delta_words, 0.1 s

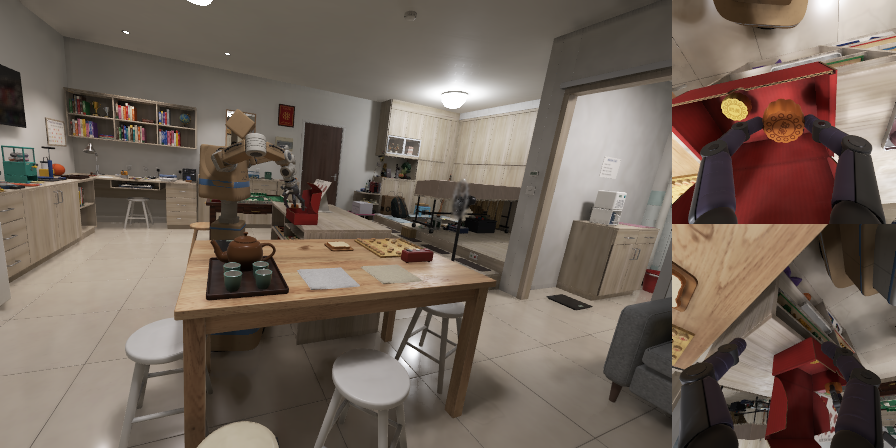R -218 244 1629, 17 90 39, -92 0 40, 89, tips 0 -53 146, 0 53 147. L -269 277 1967, 13 99 3, -21 -1 98, 44, tips 0 30 146, 0 -31 146. Base. Camera 386, 2 19 98, 100 -9 0

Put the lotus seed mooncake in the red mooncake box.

R right 0 open 1t500501500i500500500 L right 11 down 35 near 12 cw 2 close 15t500495499i500508499 B500500500
